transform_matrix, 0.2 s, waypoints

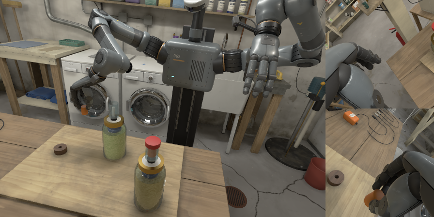R 539 -343 198, 0 -1 -100, 8 -100 1, 17, tips 16 28 123, 25 61 124, 6 62 124, -13 41 58. L 545 226 403, 0 0 -100, -100 0 0, 96, tips 17 13 122, 29 -106 123, 6 -107 125, -18 -107 121. Base. Camera 1100 114 563, -86 -20 -46, -28 96 9
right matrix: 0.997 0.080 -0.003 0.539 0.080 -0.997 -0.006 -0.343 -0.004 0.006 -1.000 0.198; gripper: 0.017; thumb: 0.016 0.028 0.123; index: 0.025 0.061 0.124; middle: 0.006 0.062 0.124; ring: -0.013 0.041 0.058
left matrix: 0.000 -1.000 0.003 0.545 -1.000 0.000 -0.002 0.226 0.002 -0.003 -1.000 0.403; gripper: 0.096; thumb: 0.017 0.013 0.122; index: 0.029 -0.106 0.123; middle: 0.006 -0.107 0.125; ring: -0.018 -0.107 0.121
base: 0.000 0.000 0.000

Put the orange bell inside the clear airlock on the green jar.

right matrix: 0.994 0.106 -0.003 0.544 0.106 -0.994 -0.006 -0.314 -0.004 0.006 -1.000 0.241; gripper: 0.002; thumb: 0.018 0.041 0.120; index: 0.024 0.054 0.122; middle: 0.006 0.056 0.122; ring: -0.013 0.042 0.056
left matrix: 0.000 -1.000 0.004 0.545 -1.000 0.000 -0.002 0.226 0.002 -0.004 -1.000 0.403
